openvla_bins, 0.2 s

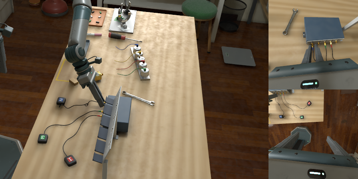R -458 -27 1171, -8 78 63, -27 59 -76, 128. L -147 61 1671, 42 83 36, -6 42 -90, 14. Camera 1136, 8 -78 -63

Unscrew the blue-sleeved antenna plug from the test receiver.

128 128 128 128 128 128 255 128 129 128 186 135 128 28
